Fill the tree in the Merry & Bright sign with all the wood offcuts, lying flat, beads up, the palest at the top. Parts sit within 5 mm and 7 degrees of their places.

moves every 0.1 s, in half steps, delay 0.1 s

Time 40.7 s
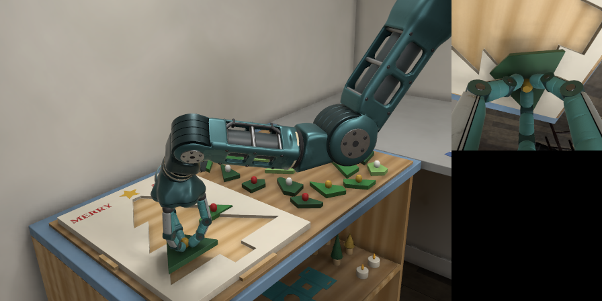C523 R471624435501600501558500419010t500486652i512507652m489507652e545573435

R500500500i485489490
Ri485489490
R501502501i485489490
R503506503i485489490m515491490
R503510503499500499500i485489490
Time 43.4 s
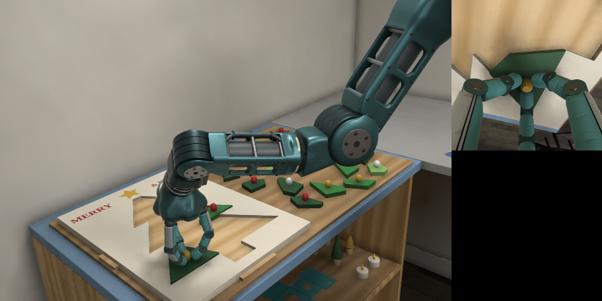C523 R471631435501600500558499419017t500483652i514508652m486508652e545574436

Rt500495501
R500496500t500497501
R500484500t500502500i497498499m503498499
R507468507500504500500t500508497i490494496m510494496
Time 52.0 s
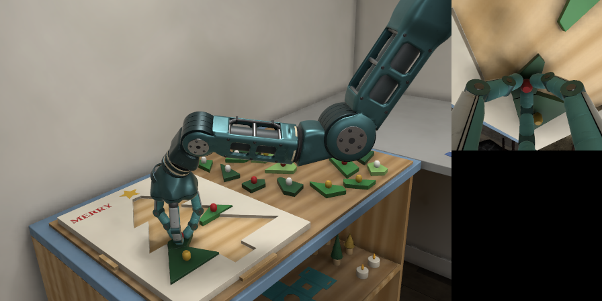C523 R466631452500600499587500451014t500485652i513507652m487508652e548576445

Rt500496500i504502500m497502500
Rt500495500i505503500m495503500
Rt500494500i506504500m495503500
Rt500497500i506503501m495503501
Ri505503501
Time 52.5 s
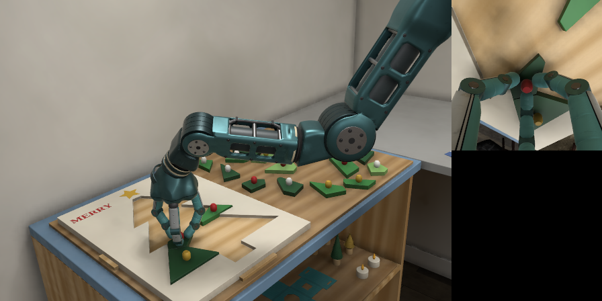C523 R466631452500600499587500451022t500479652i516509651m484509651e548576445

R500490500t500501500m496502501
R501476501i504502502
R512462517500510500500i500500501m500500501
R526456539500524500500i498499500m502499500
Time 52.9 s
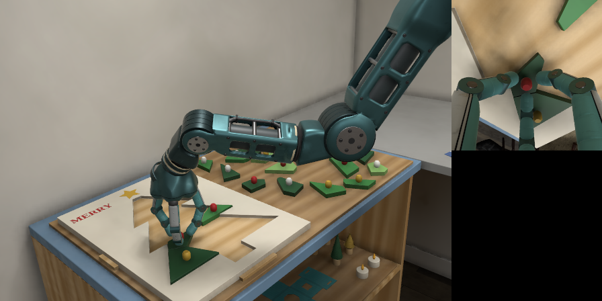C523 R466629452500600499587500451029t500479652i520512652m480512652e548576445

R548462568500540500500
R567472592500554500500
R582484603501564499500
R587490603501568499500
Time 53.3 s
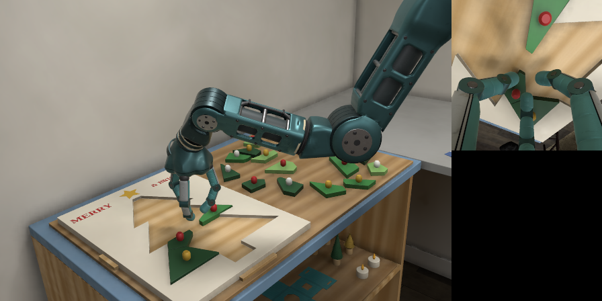C523 R475621465499600499572500430026t500479652i519511652m481511653e553578448

R591494598501568499500
R594496595501568499500
R597498593500570497500
R601500588500572497500
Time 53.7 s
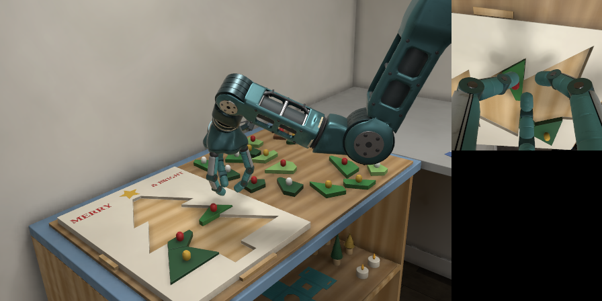C523 R494619485499600500531500405026t500479652i519511652m481511652e561582453

R604504585501574499500
R607508582501574499500
R598512571501568499500
R586516557500560497500
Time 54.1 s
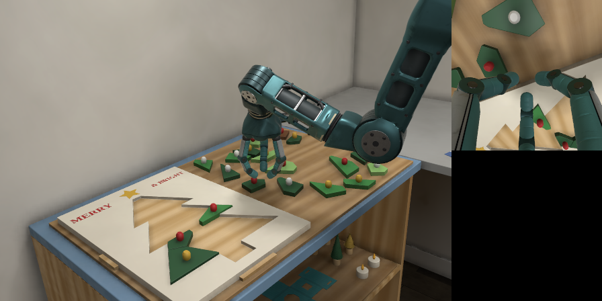C523 R515620503499600500479500402026t500479652i519511652m481511652e568583457

R560520538500544497500
R536520523501526499500
R516514512501512499500
hold
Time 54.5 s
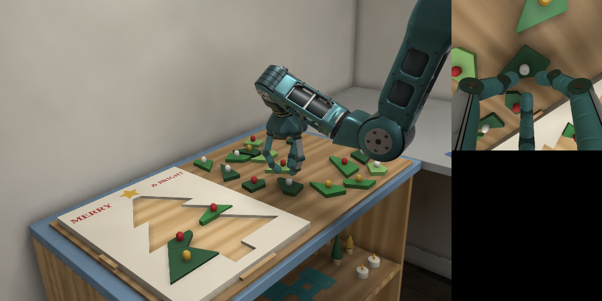C523 R529624512499600500448500414026t500479652i519511652m481511652e571584459

R500502500
hold
hold
R500508500
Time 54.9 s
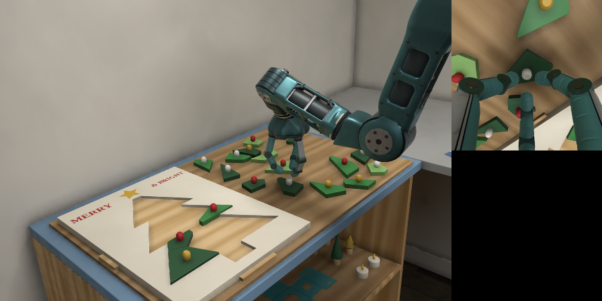C523 R530624512500600500447500415026t500479652i519511652m481511652e572584460

R499520499
R499530499
R499534499
R500528500
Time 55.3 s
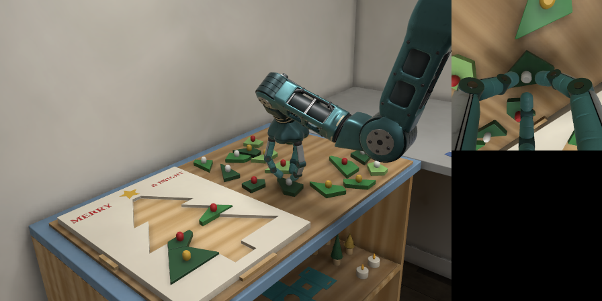C523 R530627512500600500447500415026t500479652i519511652m481511652e572584459

R501518499
R503510500
hold
hold
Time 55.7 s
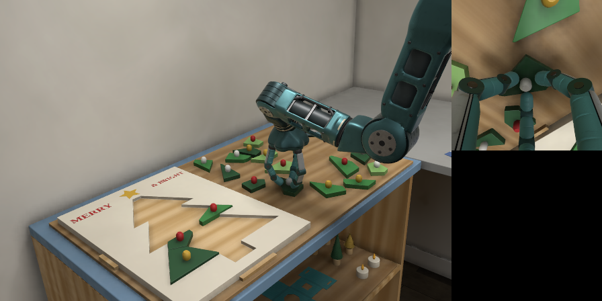C523 R530632512500600500447500415026t500479652i519511652m481511652e573584458

Ri499500500m501500500
Rt500504500i496498500m504498500
hold
Rt500504500i496498500m504498500
Rt500504500i496498500m504498500
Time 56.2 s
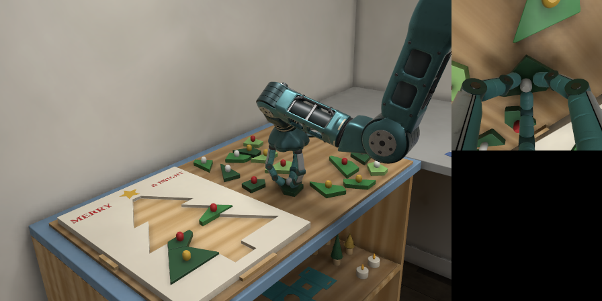C523 R530632512500600500447500415019t500483652i516509652m484509652e573584458

Rt500504500i496498500m504498500
Rt500499500i496498500m504498500
Ri495497500m501500500
Rt500505498i495497497m505497497
Rt500510496i489494493m511493493
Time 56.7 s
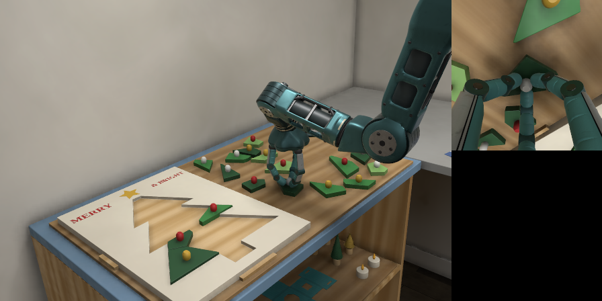C523 R530632512500600500447500415014t500483652i512507653m487507653e573584458

Rt500515493i485491489m517490489
R497490500501502501500t500513494
R493476502502506504500
R484454499503518511500i486492491
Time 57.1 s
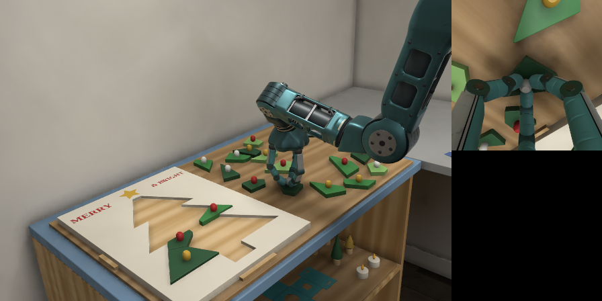C523 R530632512500600500447500415010t500485652i511506651m488507652e573584458

R474436495505532518500
R451430503511546529500
R420434517519554543500
R397440521521554553500
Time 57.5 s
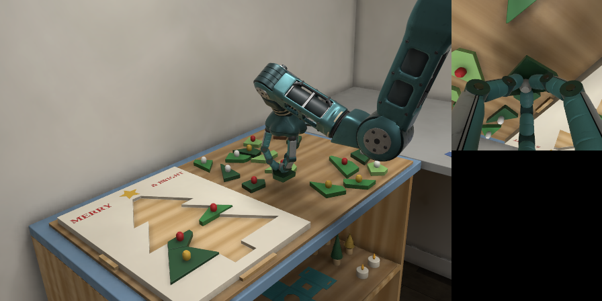C523 R525622512490599504434497425010t500486652i511506651m488507652e570583460

R386444515518550559500
R381448500507548562500
R381454483496548565500
R386460463480548564500
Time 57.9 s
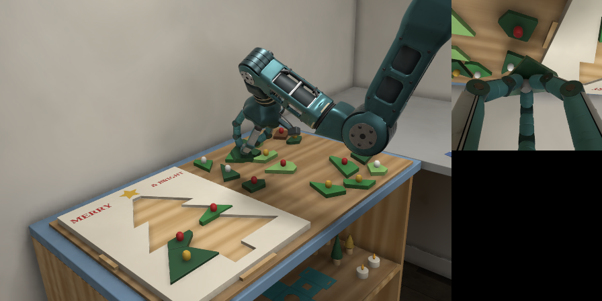C523 R500608515456585528415470456010t500486652i511506651m488507652e562581462

R391468446468546563500
R398476427455546556500i486493492m516491491
R407484412442548549500
R424496394429550537500
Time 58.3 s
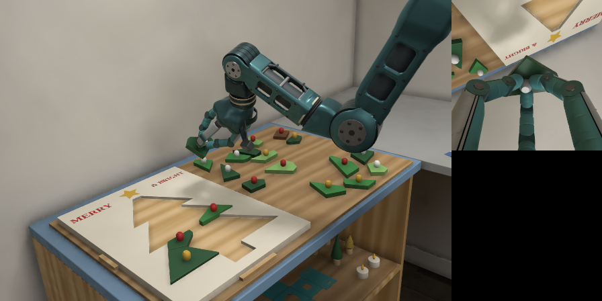C523 R479601507435568533425434488010t500486652i511506651m488507652e556579461

R442506384420552523500
R466518379418554505500
R487528377418556488500
R511538384423558471500
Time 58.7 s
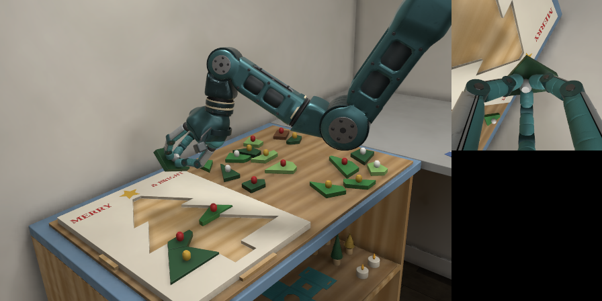C523 R463601482432570524451433556010t500486652i511506652m488507652e551576459

R534546395431560456500t500513493i486493492m516492490
R555550411446562443500i486493492m516492490
R568552426460562434500i486494492m517492490
R555552445472562443500i486494492m517492490
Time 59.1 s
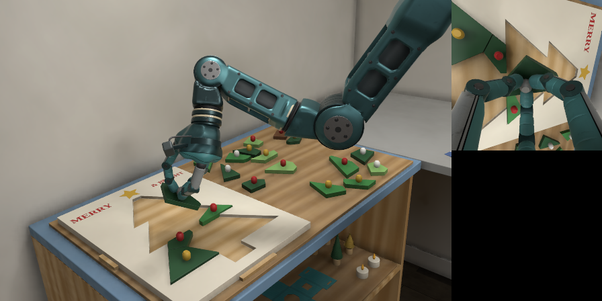C523 R470611460463593509474481595010t500486652i511506652m488507652e547575456

R529550461482560458500i486494492m516492490
R512544476489546473500i486494492m516492490
R505536489494526486500i486494492m517492490
R506522497497510494500i486494492m517492490
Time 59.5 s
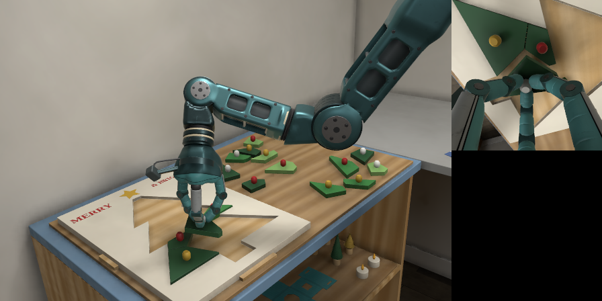C523 R478621450498600502511499599010t500486652i511506652m488507652e546574455

R503510500i486494492m517492490
R501502501499500501500i486494492m517493490
Ri486494492m517493490
Ri486494492m517493490
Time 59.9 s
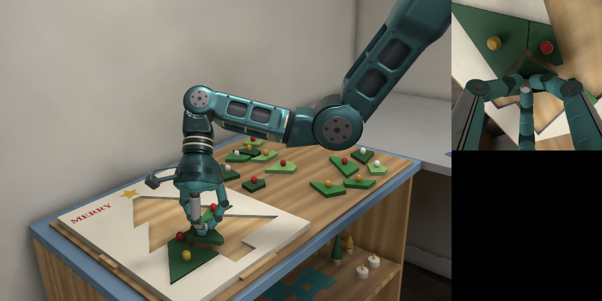C523 R479624450500600500515500599010t500486652i511506652m488507652e546574455

R500502500i486494492m517493490
R499508501501498499500i486494492m517493490
R499510501i486494492m517493490
R499510501i486495492m517493490
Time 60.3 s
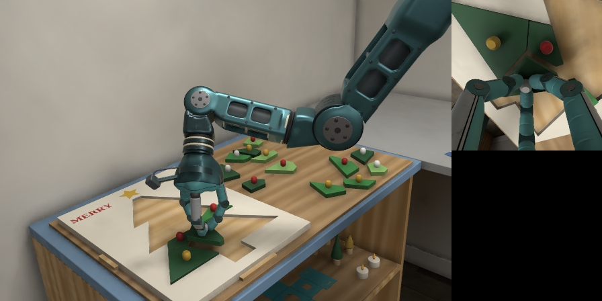C523 R479625450500600500515500599010t500486652i511506652m488507652e546574455

R500512500t500514493i486495492m517493490
R501512501i486495493m517493491
R500512500i486495493m517493491
R499510501i486495493m517493491
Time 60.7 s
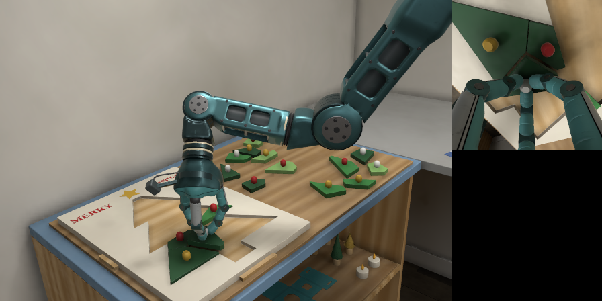C523 R479627450501600500514499599010t500486652i511506652m488507652e546574455

R499510499i486495492m517493490
R499510499i486495492m517493490
R497510497i486495492m517493490
R496508499500502500500i486495493m517494491
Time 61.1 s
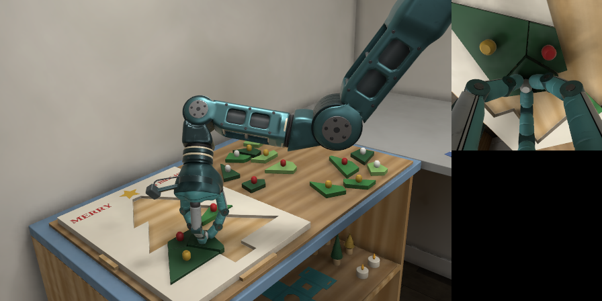C523 R479630450501600501514499599010t500486652i511506652m488507652e546574455

Ri486495493m517494491
Ri486495493m517494491
Ri486495493m518494491
Ri486495493m518494491
Rt500508496i492497496m510497495
Rt500501500i499500500m501500500
Rt500499500i501500500m499500500
Rt500498500i501501500m499501500
Rt500498499i502501499m498501499
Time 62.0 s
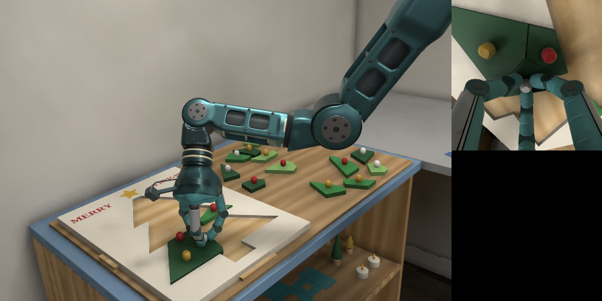C523 R478631450501600500515499599014t500484652i512507652m487508652e545574455

Rt500498500i502501500m498501500
Rt500496500i504502500m496502500
hold
Rt500496500m496502500
Rm499501500
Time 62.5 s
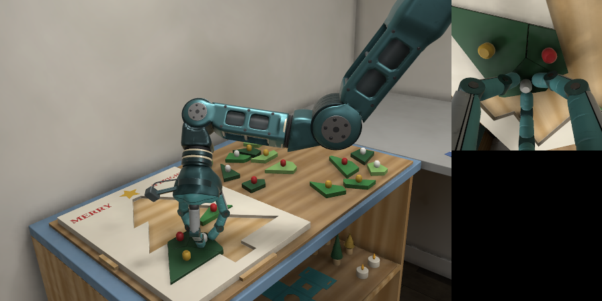C523 R478631450501600501515499599020t500481652i515509652m484509652e545574455

R500494500
R500482500t500498501i503502501m499500501
R509468508500504500500t500501500i499499499m502499499
R527458526500512500500t500504498i494497497m506496497
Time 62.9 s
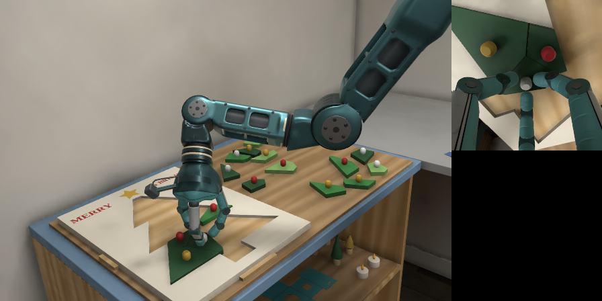C523 R478628450501600500515499599025t500478652i517510652m482510652e545574455

R552462547500524500500t500500501i499500500m501500500
R575472569500534500500t500502499i498499499m503498499
R591482584500540500500t500499501i505503502m496502502
R595488591500542500500i504502502
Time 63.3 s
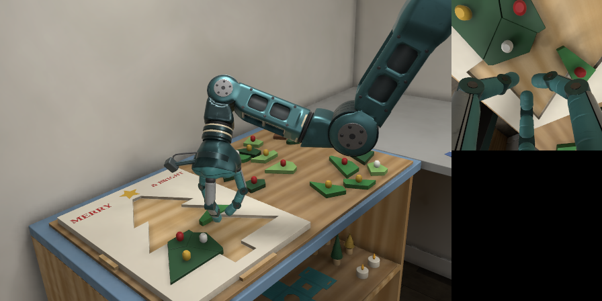C523 R490621461500600500534500594019t500480651i514508651m486508651e555579457

R597492593499542499500t500499501
R594494593500542497500
R594496593501542499500
R593498594503540500500
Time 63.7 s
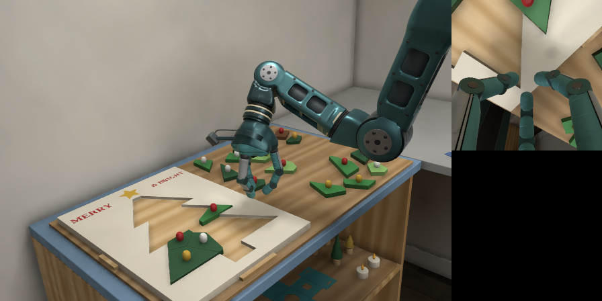C523 R508619478500600499557501582024t500479652i518510653m482510652e570584459

R591498595503540500500
R591500598503540500500
R591502598501540501500
R590502597501540501500
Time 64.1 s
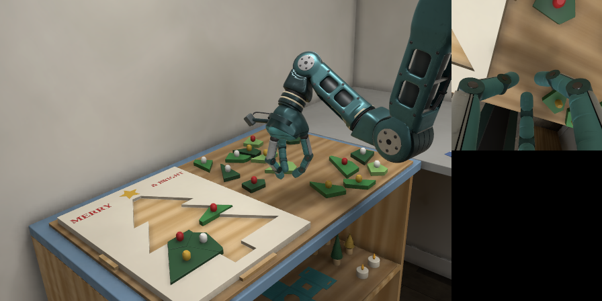C523 R529619500499600500581501559025t500479652i518510653m482510652e579585460

R591504595501538499500
R594506595503538497500
R596506594501536499500
R597508590500534497500
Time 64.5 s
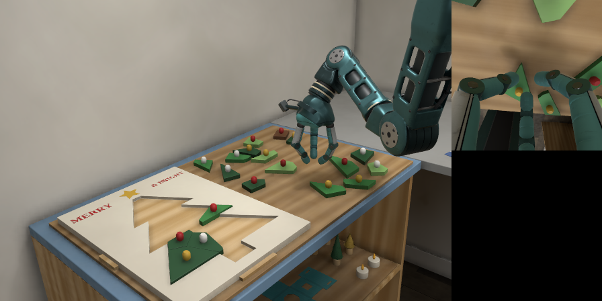C523 R546619517498600501593501537025t500479652i518510653m482510652e584585464

R592512583500532497500
R581514572500526497500
R562516554500520497500
R539516534500514497500
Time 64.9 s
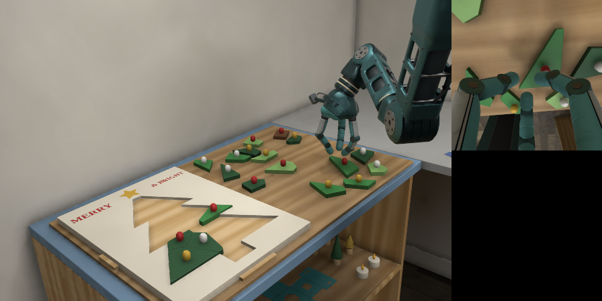C523 R567622535499600500599501514025t500479652i518510653m482510652e588583473

R520512519501508499500
R507506507
R501502501
hold
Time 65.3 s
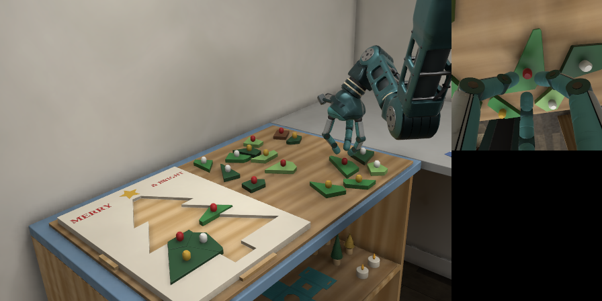C523 R571624538500600500600500509025t500479652i518510653m482510652e590582476

hold
R500512500
R500526500
R500534500
R501532501
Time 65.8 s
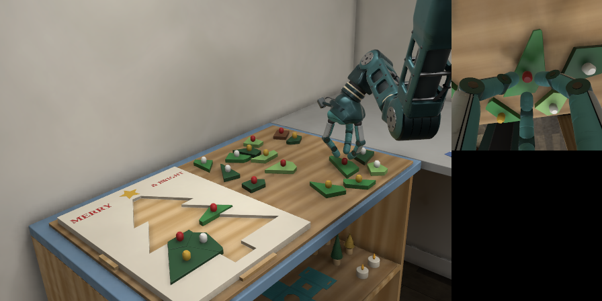C523 R571628538500600500600500509025t500479652i518510653m482510652e590582475

R501524501
R500516500
hold
hold
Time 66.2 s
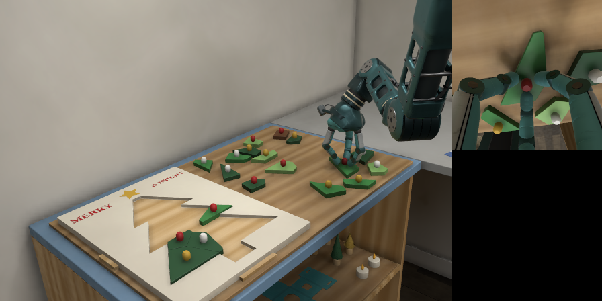C523 R571632539500600500600500509025t500479652i518510653m482510652e590582475

R499500501
hold
Rt500502500i497498500m502499500
Rt500505500i495497500m504498500
hold
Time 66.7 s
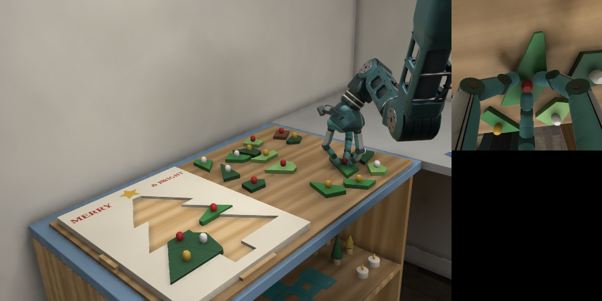C523 R571632539500600500600500509022t500480652i517510653m483510652e590582475

Rt500505500i495497500m504498500
Rt500504500i495497500m504498500
Rt500505500i495497499m504497500
Rt500502499i495497498m504498498
Rt500507496i489494493m510494494
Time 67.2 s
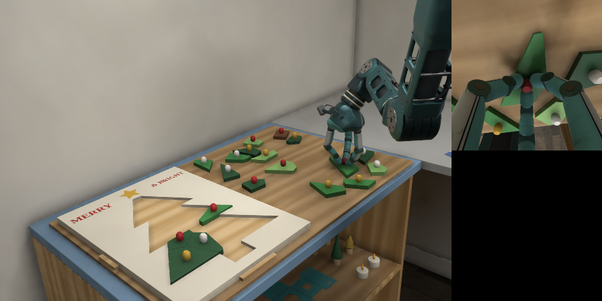C523 R571632539500600500600500509013t500486653i512507654m487508653e590582475

Rt500512493i484491489m516491490
Ri483490489m516491490
R500496500i484491490
R500486500
R499472499
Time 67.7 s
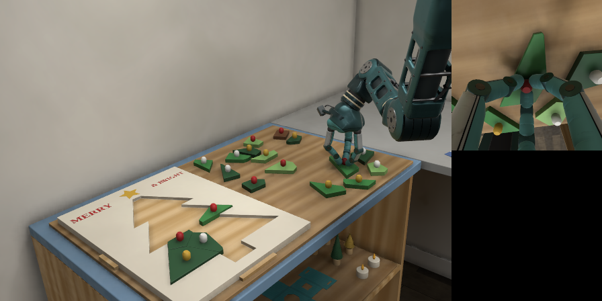C523 R571632539500600500600500509010t500487652i511506652m488507652e590582475

R490452493
R474440484
R444444463
R418456444
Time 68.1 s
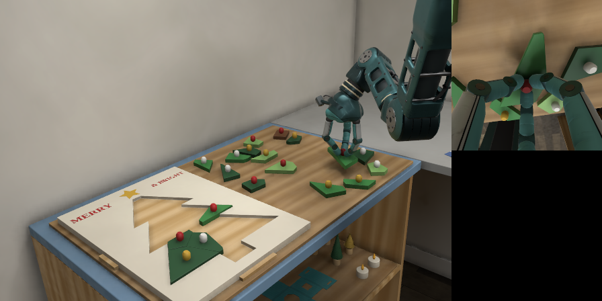C523 R569623537500600501600500509010t500487652i511506652m488507652e589582475

R401468433
R395476430
R395482430
R397484432
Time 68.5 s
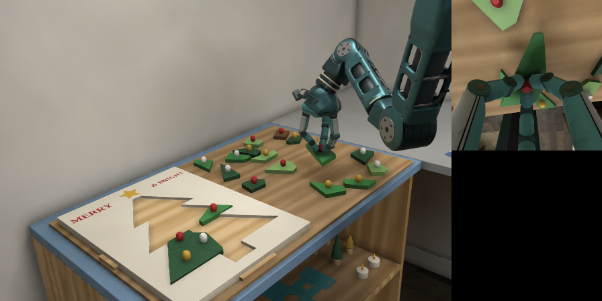C523 R549616524501600500600499509010t500487652i511506652m488507652e584584468

R397488432
R395490430
R395492430
R395494430
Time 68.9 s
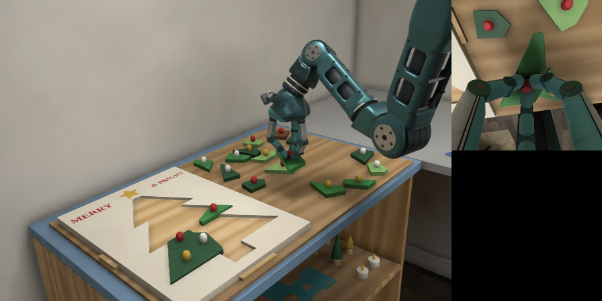C523 R528613510501600500600499509010t500487652i511506652m488507652e578585463

R394496432
R395498430
R395500430
R395502430
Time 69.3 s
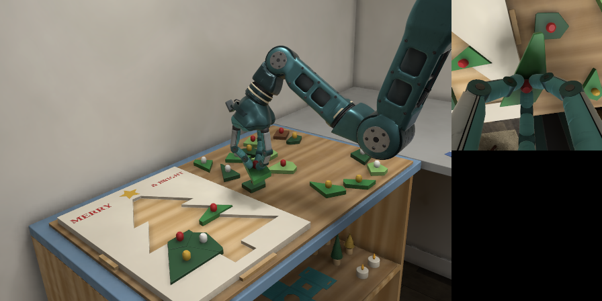C523 R506612495501600500600499509010t500487652i511506652m488507652e570583461

R395504430
R395506430
R397508432
R395510433
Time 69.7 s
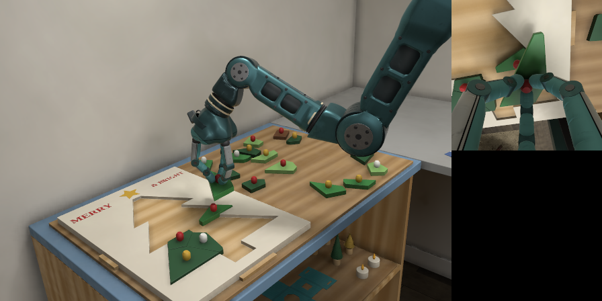C523 R487613483501600500600499509010t500487652i511506652m488507652e558580459

R398516433
R401520436
R417528445
R437532459
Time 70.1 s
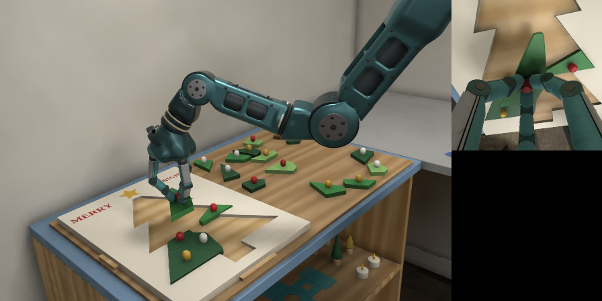C523 R462617467501600500600499509010t500487652i511506652m488507652e543572455

R466534478
R489528495
R500518503
hold
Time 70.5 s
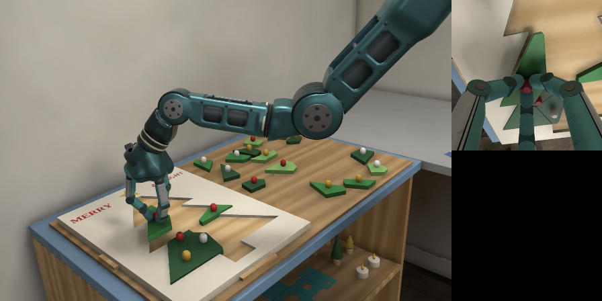C523 R453623460501600500600499509010t500487652i511506652m488507652e536568453

hold
hold
hold
R501504501
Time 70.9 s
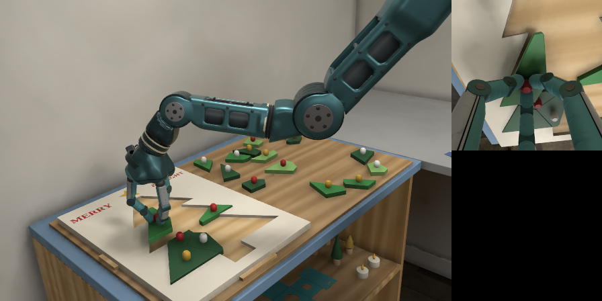C523 R454624461500600500600500509010t500487652i511506652m488507652e536568453

R500508503499500501500
R500512503
R500512503
R501512501
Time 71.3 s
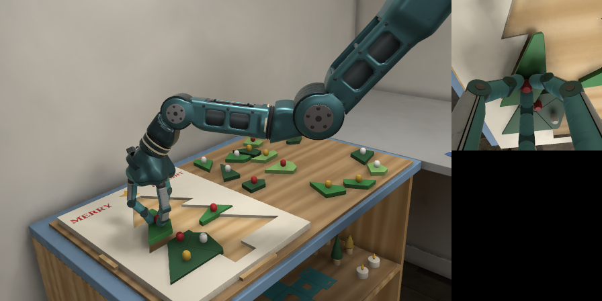C523 R454625461500600500600500509010t500487652i511506652m488507652e537568454

R500512500
R500510500
R499510499
R498510496i485491491m515490490
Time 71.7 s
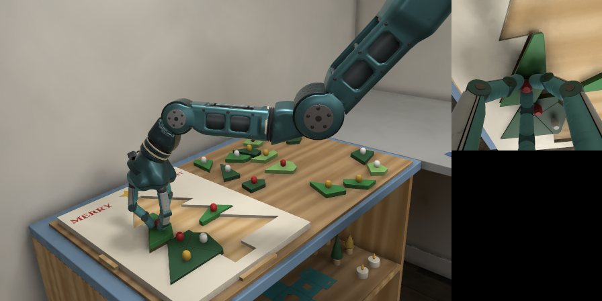C523 R454628461500600500600500509010t500487652i511506652m488507652e537568454

R498510496
R498510496500498500500
hold
R500502497
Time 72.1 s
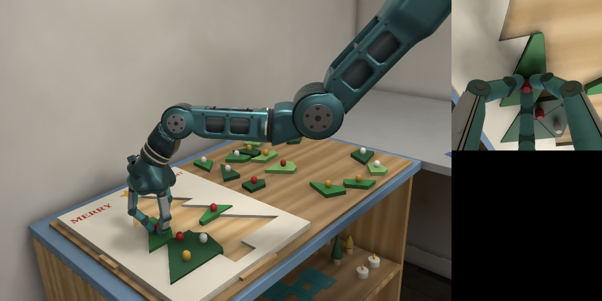C523 R453630461500600500600500509010t500487652i511506652m488507652e536568453

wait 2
Ri486492491m514490491
Rt500505497i493496496m507495496
Rt500499500i500500501m500500501
Ri501500500m499500500
Rt500499500i501501500m499501500
Rt500498499i502501499m498501499
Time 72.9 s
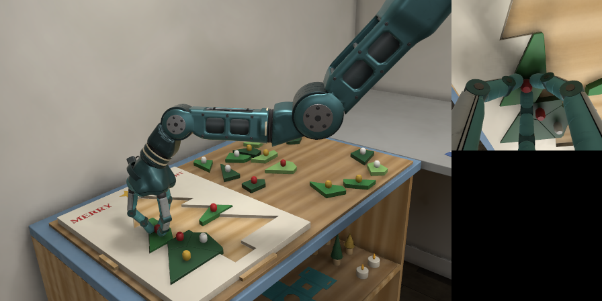C523 R453630460500600500600500510014t500485652i512507653m486508653e536568453

Rt500497500i503502500m497502500
Rt500495500i506504500m496503500
Ri507504500
Rm497502500
Ri502501500
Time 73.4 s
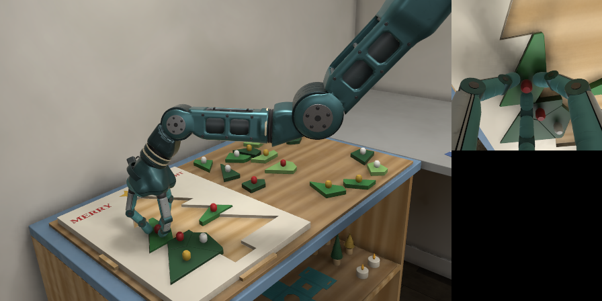C523 R453631460500600500600500510021t500481652i516509652m483510652e536568453

R499492501i499500500
R499478501
R505466515500502500500m501499500
R518460536500506500500
